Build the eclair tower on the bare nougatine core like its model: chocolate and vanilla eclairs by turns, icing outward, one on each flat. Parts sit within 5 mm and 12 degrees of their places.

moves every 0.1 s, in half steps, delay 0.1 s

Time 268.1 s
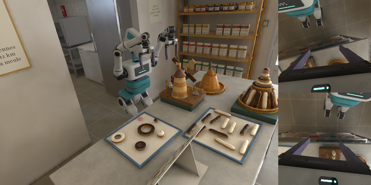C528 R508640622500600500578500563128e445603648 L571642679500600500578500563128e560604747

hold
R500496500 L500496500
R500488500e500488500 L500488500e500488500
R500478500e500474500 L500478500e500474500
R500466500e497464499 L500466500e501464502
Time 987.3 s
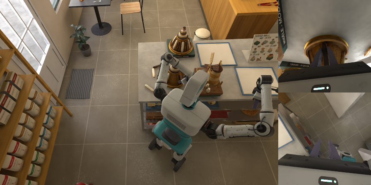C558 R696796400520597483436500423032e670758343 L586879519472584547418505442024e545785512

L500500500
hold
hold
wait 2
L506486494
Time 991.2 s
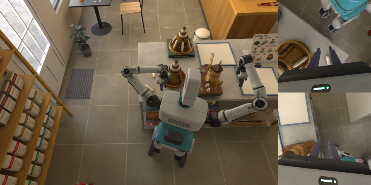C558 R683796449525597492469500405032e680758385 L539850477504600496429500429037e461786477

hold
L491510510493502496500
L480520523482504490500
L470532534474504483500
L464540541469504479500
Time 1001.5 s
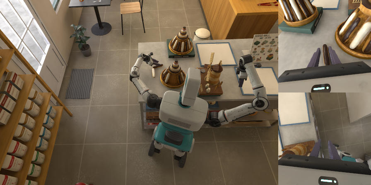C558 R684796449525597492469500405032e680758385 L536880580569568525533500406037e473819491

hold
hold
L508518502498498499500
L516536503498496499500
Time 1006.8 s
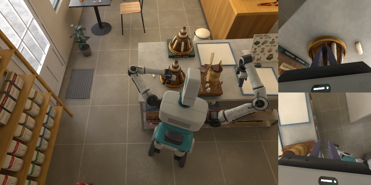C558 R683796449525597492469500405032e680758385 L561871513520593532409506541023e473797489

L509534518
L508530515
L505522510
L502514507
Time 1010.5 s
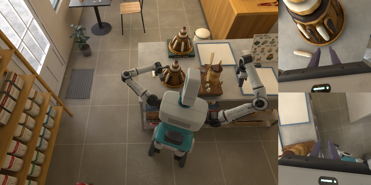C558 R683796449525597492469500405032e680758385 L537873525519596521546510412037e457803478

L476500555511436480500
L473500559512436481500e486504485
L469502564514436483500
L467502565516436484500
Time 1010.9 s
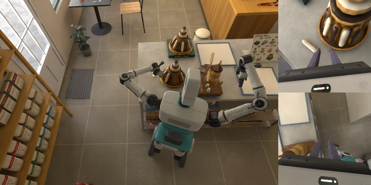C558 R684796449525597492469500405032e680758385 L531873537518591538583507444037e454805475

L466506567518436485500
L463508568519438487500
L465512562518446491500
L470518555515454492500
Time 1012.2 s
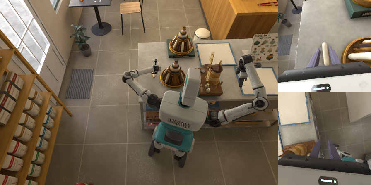C558 R684796449525597492469500405032e680758385 L520880559497580560600500505037e460808482

L498536512500498500500
L499530508500498500496
L501520504
L499512502
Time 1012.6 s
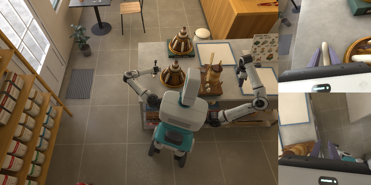C558 R684796449525597492469500405032e680758385 L520887561496580560600500506037e462810483

L500506500500500500496
L500504500500500500496
L500502500500500500496
L500500500500500500496
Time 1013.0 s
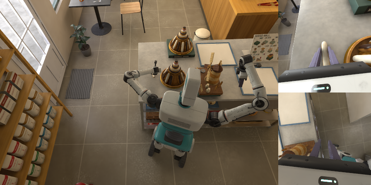C558 R684796449525597492469500405032e680758385 L520889561496580560600500506027e462811484

hold
L500500500500500500496
hold
L500500500500500500496
hold
L500500500500500500496
L500496500
L498482499
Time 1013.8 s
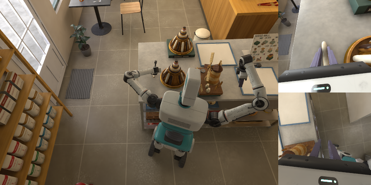C558 R684796449525597492469500405032e680758385 L520889561496580560600500506024e462811484

L501462498500502500500
L504446489496508501496
L508438475491518503500
L513448452483534507500e473476472
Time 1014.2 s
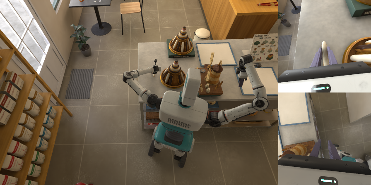C558 R684796449525597492469500405032e680758385 L520880560498581558600501501023e459808481

L520462431476550509500e477480474
L524474419475558513500e480486477
L526482414474560517500
L526486412477560520500
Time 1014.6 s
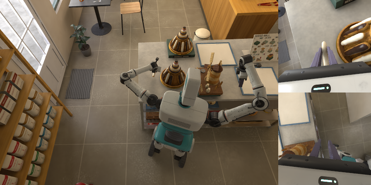C558 R683796449525597492469500405032e680758385 L525872544510590543593507464023e454804476

L528488412479562520500
L529490415481564521500
L531492417483564522500
L534494421484564522500
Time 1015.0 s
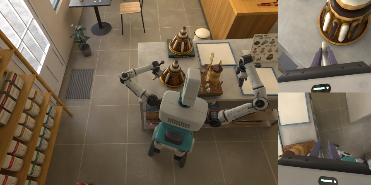C558 R683796449525597492469500405032e680758385 L531869526511597524565511425023e456802477

L538492428486564523500e538470531
L540492439489566522500
L542492448491566522500
L544494460493566523500
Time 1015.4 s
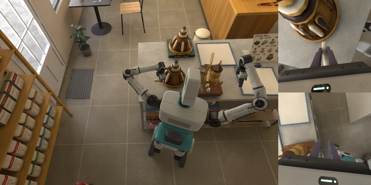C558 R684796449525597492469500405032e680758385 L539867511503599511519511402023e466796485

L546492468496566524500
L547492479501566523500
L549492486503566522500e581472530
L549492492508564521500e581470524
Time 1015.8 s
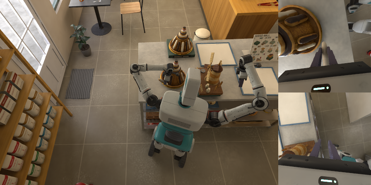C558 R684796449525597492469500405032e680758385 L549866505490599512468508406023e483790493

L550490495512566521500
L551492499515566519500
L551496504517566518500
L554498509518566516500
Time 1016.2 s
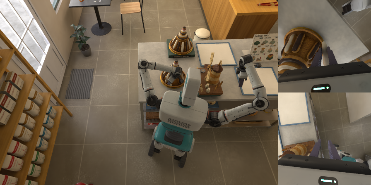C558 R684796449525597492469500405032e680758385 L560864504484595528426507434023e499786496

L555502513521564513500
L552510515520558509500
L545518517517550505500e523498501
L532526519513536504500
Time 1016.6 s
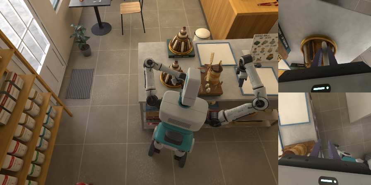C558 R684796449525597492469500405032e680758385 L571865507493588548403506475023e508785497

L519530519508522501500
L508520513504510499500
L501506504
L498500499500500500500
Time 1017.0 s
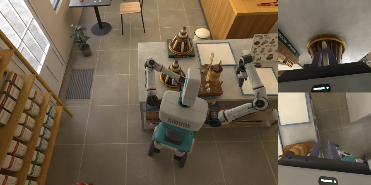C558 R683796449525597492469500405032e680758385 L575870510500585553401506490023e509787498

hold
L500500500
hold
hold
L501516511
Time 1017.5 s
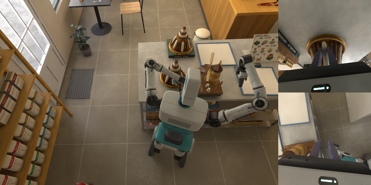C558 R684796449525597492469500405032e680758385 L575870510499585553401506490023e509787498

L500530521
L500534521
L499530516
L498522512
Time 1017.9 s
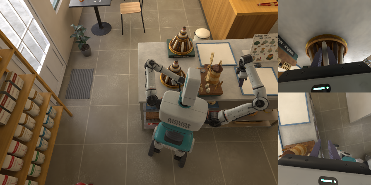C558 R684796449525597492469500405032e680758385 L575877514499585553401506490023e509791499

L500514506
L499506504
L499502502500500500510
L499502502500500500509
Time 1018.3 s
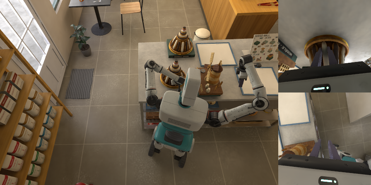C558 R684796449525597492469500405032e680758385 L575879515500585553401506490023e509793499

hold
hold
hold
hold
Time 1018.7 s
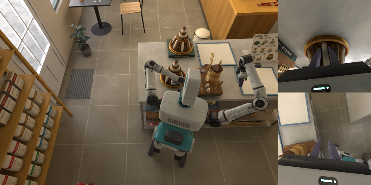C558 R684796449525597492469500405032e680758385 L575879515499585553401506490032e509793499

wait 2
L501484490
L501466477
L498450461496498499500
L491446451488496498500
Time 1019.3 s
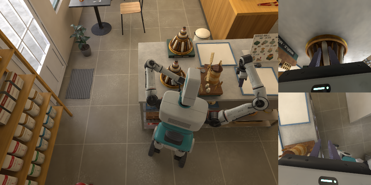C558 R684796449525597492469500405032e680758385 L575873510500585552401506489032e508789498

L475460441468486496500
L459480437448478492500
L451494436439474487500
L451500438437474482528
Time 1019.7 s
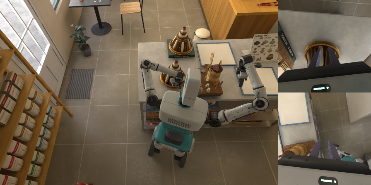C558 R684797449525597492469500405032e680758385 L567867497500598522404506474032e494789496

L453494437437474480500
L454482435438474478500e396538463
L456470429441474475500
L458460428441476473500
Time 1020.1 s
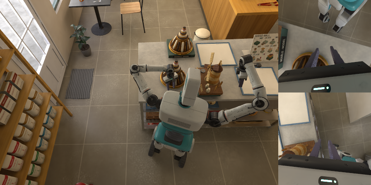C558 R684797449524597492469500405032e680758385 L557863483517596478412505453060e470798488

L464462436447478475500
L470470448455480477500
L477478461464484482500
L483484474473490487500
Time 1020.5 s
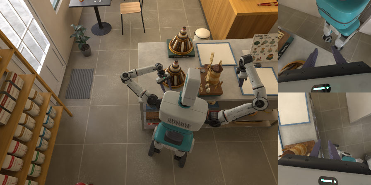C558 R683796449525597492469500405032e680758385 L550856471539579452421502439060e454807476

L492492487485494493500
hold
hold
hold
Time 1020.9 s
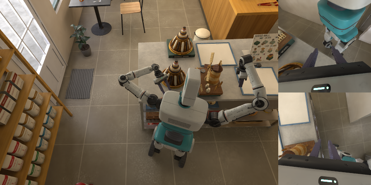C558 R684796449525597492469500405032e680758385 L549855469542574448423500437060e452808473

L498500499
hold
L499500504
L490500526503500509500
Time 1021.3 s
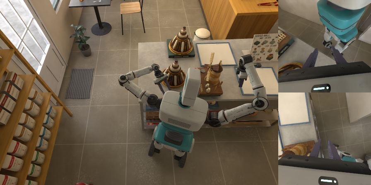C558 R683796449525597492469500405032e680758385 L548855470542574448423500437060e452808473

L475500553504500520500
L460498578506496527500e527480528
L447496592508492528500e521476519
L433494584513484517500
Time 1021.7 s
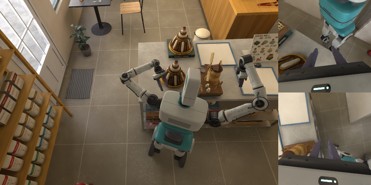C558 R684796449525597492469500405032e680758385 L540854485530583452425489434060e456804478

L427496569520476504500
L434498548522476497500
L452498533518482495500
L476500517509490499500
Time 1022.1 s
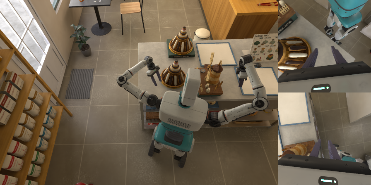C558 R683796449525597492469500405032e680758385 L527854497537588470437499422060e447807467

hold
hold
L500500500500500500500
hold
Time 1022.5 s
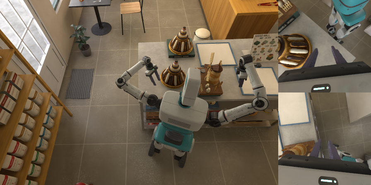C558 R684796449525597492469500405032e680758385 L526854497537588471438500421060e447807467

hold
hold
hold
hold
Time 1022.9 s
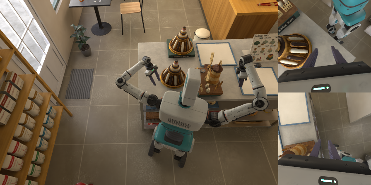C558 R684796449525597492469500405032e680758385 L526854497537588471438500421060e447807466

hold
hold
hold
hold
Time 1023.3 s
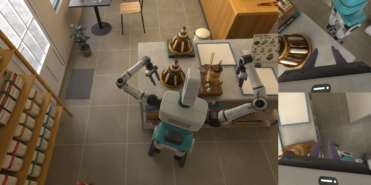C558 R684796449525597492469500405032e680758385 L526854497537588471438500421060e447807466

done
